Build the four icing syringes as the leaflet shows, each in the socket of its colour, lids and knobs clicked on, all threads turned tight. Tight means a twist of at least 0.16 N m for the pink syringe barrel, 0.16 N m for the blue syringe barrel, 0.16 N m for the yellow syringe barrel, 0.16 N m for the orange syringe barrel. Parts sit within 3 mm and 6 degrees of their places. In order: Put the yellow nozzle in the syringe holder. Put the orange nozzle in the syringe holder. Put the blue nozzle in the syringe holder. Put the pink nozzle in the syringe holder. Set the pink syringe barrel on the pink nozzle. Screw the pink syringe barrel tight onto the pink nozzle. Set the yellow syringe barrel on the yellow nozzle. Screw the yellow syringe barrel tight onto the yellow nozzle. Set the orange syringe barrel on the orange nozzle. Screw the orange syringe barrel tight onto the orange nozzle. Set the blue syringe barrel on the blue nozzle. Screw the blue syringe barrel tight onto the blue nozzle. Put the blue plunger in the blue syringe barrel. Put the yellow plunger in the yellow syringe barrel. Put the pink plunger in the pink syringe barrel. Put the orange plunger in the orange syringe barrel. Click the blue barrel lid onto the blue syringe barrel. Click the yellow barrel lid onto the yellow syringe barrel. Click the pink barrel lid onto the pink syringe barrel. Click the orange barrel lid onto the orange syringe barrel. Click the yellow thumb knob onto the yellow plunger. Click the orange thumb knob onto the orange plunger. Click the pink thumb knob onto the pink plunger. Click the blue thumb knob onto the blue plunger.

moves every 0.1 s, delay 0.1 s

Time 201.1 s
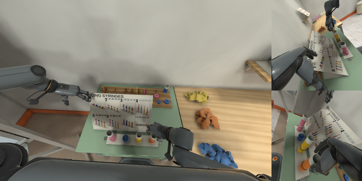C553 R527660286502600497428503569042t516517624i526575625m506575625r487541562e617591224 L417626325501600500404501471096t517513622i529394623m506393625r487460566e375531249

R516482513500504500500
R526490522500506500500r500500502
R535495531500509500500e512476508
R540498538500511500500r500500501e510478510
R541500542501512500500e506485510
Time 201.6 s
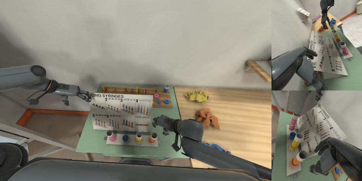C553 R540655297501600497436503577046t517516624i526578625m506577625r487540566e623580228 L417626324501600500404501471096t517513622i529394623m506393625r487460566e376531249

R538501544501512500500
R535502547501512499500 L500500500
R533503549500512499500t500501500
R529503551500513500500
R526504553501513500500
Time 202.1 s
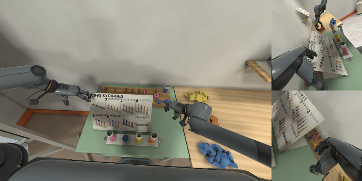C553 R560656323501600497456503590046t517516624i526578625m506577625r487540567e623581237 L417626324501600500404501471096t517513622i529394623m506393625r487460566e376531249

R522504554501513500500
R518503555501512499500
R514504556501512499500
R510505557501513499500
R506505558501513500500
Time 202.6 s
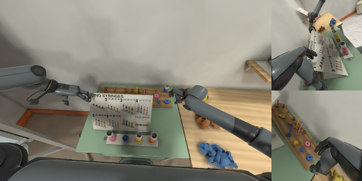C553 R571659356501600497481503598045t517516624i526578625m506577625r487540567e613591255 L417626324501600500404501471096t517513622i529394623m506393625r487460566e375531249

R503505558501512500500
R500507557501511499500
R497508554501510499500e463505544
R495509545501509499500e464501538
R495510535501507499500
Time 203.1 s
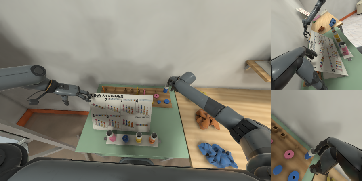C553 R571662386500600497501503600045t517516624i526578625m506577625r487540567e595595278 L417626324501600500404501471096t517513622i529394623m506393625r487460566e375531248

R496511522501504499500
R498510512501502499500
R500508504
R500505501
hold
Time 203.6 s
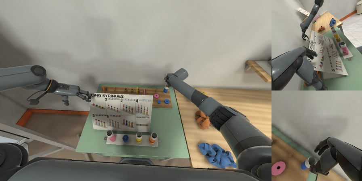C553 R570667393501600498505502600045t517516624i526578625m506577625r487540567e586596284 L417626324501600500404501471096t517513622i529394623m506393625r487460566e376531249

R500501500
hold
hold
hold
hold
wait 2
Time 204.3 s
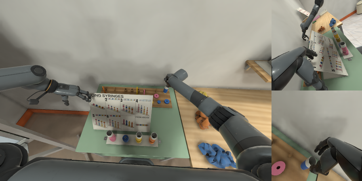C553 R570667393501600498505502600045t517516624i526578625m506577625r487540567e586596284 L417626324501600500404501471096t517513622i529394623m506393625r487460566e375531249

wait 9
R500505500
R501510500
R500514500501500500500
R500516500
R500515500
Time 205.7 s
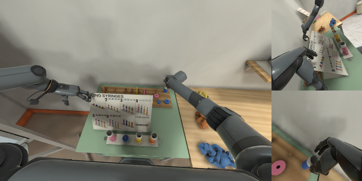C553 R571673393501600499505501600045t517516624i526578625m506577625r487540567e583597285 L417626324501600500404501471096t517513622i529394623m506393625r487460566e375531249

R500511500t500503500i500497500m500497500
R500506500t500506500i499494500m500494500
R500503500
R500501500t500505500i499494500m500494500
Rt500505500i499494500m500494500
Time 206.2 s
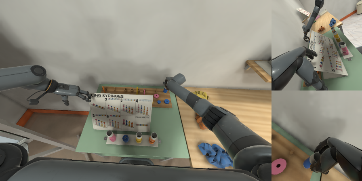C553 R571676393501600499505501600033t517522624i526571625m506571625r487540567e580598285 L417626324501600500404501471096t517513622i529394623m506393625r487460566e375531249

Rt500501500i499493500m500494500
Rt500504499i500497499m500498499
Rt501513497i500495498m500496498r500500498
Rt502521495i499492498m500494497r500500497
Rt502522494i499490497m500492497r500500497
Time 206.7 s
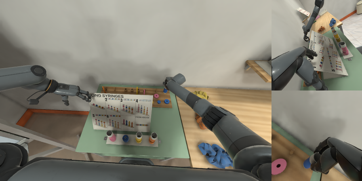C553 R571676393501600499505501600029t516523624i526569625m506568625r487540565e580598285 L417626324501600500404501471096t517513622i529394623m506393625r487460566e375531249

R500499500i499489497m500491496r500500497
R500494500i499488497m500490497r500500497
R500487499r500500497
R500479499r500500497
R501473497500499500500
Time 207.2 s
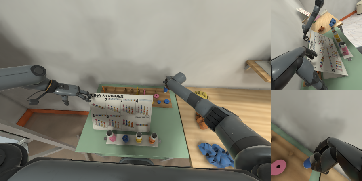C553 R570671393501600499505501600028t516524623i526569625m506568625r487540560e584597284 L417626324501600500404501471096t517513622i529394623m506393625r487460566e376531248

R502474487500495500500r500501497
R503480474499490500500e536494478
R504483463499485500500e542491471
R504484455499481500500r500501499e543487466
R502486450499478501500e541482464
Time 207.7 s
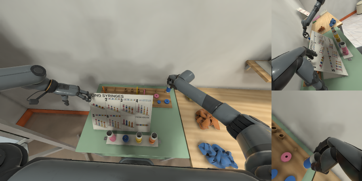C553 R572659375502600499480501598028t516524623i526569625m506568625r487542557e603593271 L417626324501600500404501471096t517513622i529394623m506393625r487460566e375531248

R500487449499477501500e537477466
R498488450499477500500e532473469
R495489451499476500500
R493490451499475501500
R491490452499475501500
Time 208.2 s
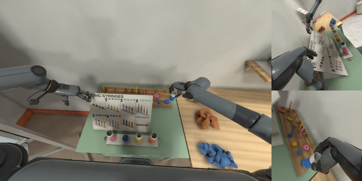C553 R570653351502600499443502582028t516524623i526569625m506568625r487542557e620579254 L417626324501600500404501471096t517513622i529394623m506393625r487460566e375531249

R489490453499475501500
R486490454499474500500
R483489457499473500500t504520494r500501500
R480490459498473500500
R477490460498474501500
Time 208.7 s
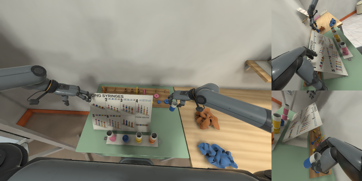C553 R560647324502600499409502541028t517524623i526569625m506568625r486543557e625565247 L417626324501600500404501471096t517513622i529394623m506393625r487460566e375531249

R474490462499473501500
R471489465499473500500
R468489467499473500500
R466490469499473500500t501520495
R463489472499473501500
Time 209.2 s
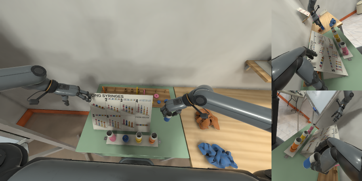C553 R546642307502600499400502497028t518524623i526569625m506568625r486543557e625565249 L417626324501600500404501471096t517513622i529394623m506393625r487460566e375531249

R460489475499474501500
R459490478500474500500
R457490480500475500500
R456490482499475500500
R454491484499475500500
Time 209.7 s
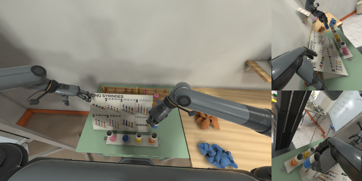C553 R523636295502600499414501450028t517524623i525569625m506568625r486543557e616577265 L417626324501600500404501471096t517513622i529394623m506393625r487460566e375531249

R452493486500476500500
R451497488500477500500
R451503490500478500500
R452512492500479500500
R454521494500480500500
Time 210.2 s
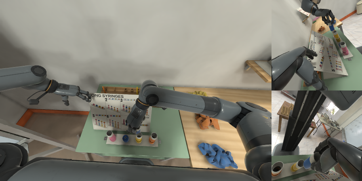C553 R497637290503600499443501418028t517524623i525569625m506568625r486543557e591588287 L417626324501600500404501471096t517513622i529394623m506393625r487460566e375531249

R462532496500484501500
R471541498500488501500
R483541499500493501500
R492535499
R498526499501500501500
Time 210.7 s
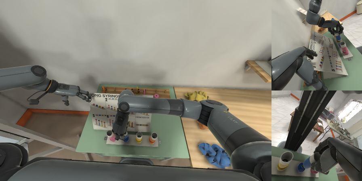C553 R483657288503600499461500408028t517524623i525569625m506568625r486543557e572596291 L417626324501600500404501471096t517513622i529394623m506393625r487460566e376531249

R500517500
R501509500
R501505500500500500500
R500502500
hold
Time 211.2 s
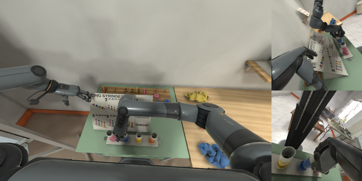C553 R483662288502600499461500408028t517524623i525569625m506568625r486543557e571597289 L417626324501600500404501471096t517513622i529394623m506393625r487460566e376531249

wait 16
R501501500
R501503500
R501504500
R500504500
R500504500
